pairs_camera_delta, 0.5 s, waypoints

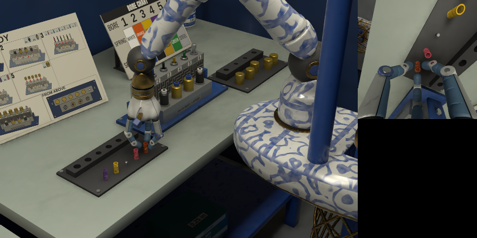R -92 64 1628, 1 86 51, -79 -31 54, 23, tips 0 -19 147, 17 9 147, -17 10 147. Base. Camera 938, -1 -86 -52

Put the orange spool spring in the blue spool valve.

position x=+0 y=+3 z=+2 rotation rx=+0.3 ry=-0.3 rz=+0.5 grip=-23 thumb thumb_x=+0 thumb_y=+11 thumb_z=+0 index index_x=-9 index_y=-5 index_z=+0 middle middle_x=+8 middle_y=-4 middle_z=+0 | base forward=+0 left=-1 turn_left=+0.0
